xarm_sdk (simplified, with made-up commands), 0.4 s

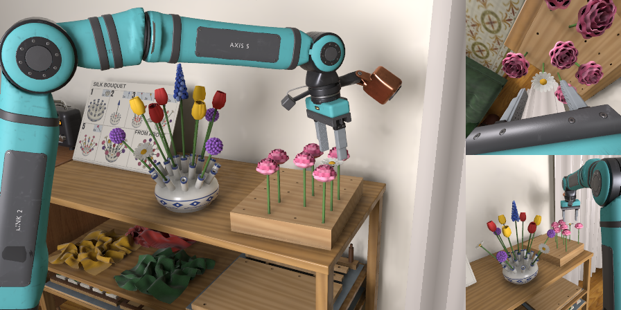R 656 430 205, 13 5 -99, -60 80 -4, 66. Base. Camera 740 -611 570, -28 90 -34, 96 28 -6
arm.set_servo_cartesian([655.6, 430.2, 204.9, -178.0, 7.9, -143.1])
arm.set_gripper_position(506)
base.move(0.0, 0.0, 0.0)

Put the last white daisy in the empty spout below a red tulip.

arm.set_servo_cartesian([655.8, 429.0, 183.0, -177.9, 7.9, -143.1])
